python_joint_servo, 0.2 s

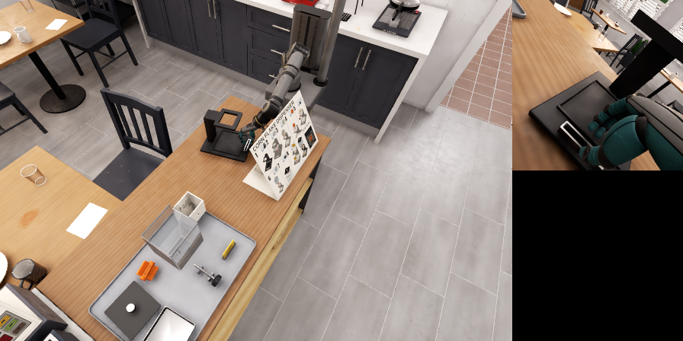R joints -34 44 -30 78 -18 51 98, 605 35 933, 16 9 -98, 32 -95 -3, 22, tips 12 22 105, 20 57 105, 6 57 106. Torso joints 535. Base. Camera 1386 509 1991, -51 -27 -82, -49 87 2
arm.servo_j([-0.586, 0.759, -0.522, 1.361, -0.316, 0.893, 1.715])
arm.gripper.move(0.022)
arm.move_thumb(0.012, 0.022, 0.105)
arm.move_index(0.020, 0.057, 0.105)
arm.move_middle(0.006, 0.057, 0.106)
torso.move(0.535)
base.move(0.000, 0.000, 0.000)

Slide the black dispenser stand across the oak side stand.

arm.servo_j([-0.580, 0.784, -0.520, 1.364, -0.309, 0.869, 1.733])
arm.move_thumb(0.013, 0.022, 0.105)
